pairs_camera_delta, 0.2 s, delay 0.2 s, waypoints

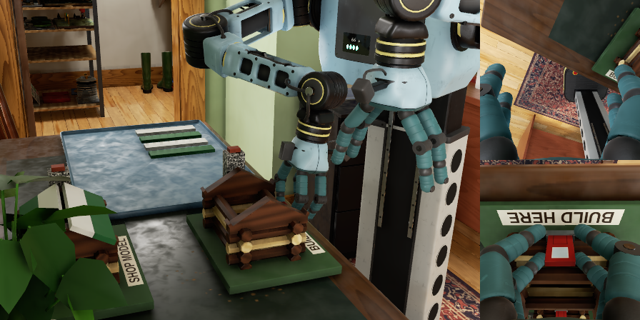R 101 87 1075, -18 94 30, 33 35 -88, 29, tips 19 -23 131, 19 23 131, -19 23 131, -19 -23 131. L 194 5 770, -1 94 35, -72 -25 64, 112, tips 19 66 131, 19 -66 131, -19 -66 131, -19 66 131. Base. Camera 527, 1 -94 -35

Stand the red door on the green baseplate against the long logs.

R: position x=+0 y=+0 z=+0 rotation rx=-0.1 ry=+0.0 rz=-0.1 grip=+15 thumb thumb_x=+0 thumb_y=-8 thumb_z=+0 index index_x=+0 index_y=+8 index_z=+0 middle middle_x=+0 middle_y=-8 middle_z=-4 ring ring_x=+0 ring_y=+8 ring_z=-4 | L: position x=+0 y=+0 z=+0 rotation rx=-0.1 ry=+0.0 rz=+0.0 | base forward=+0 left=+0 turn_left=+0.0
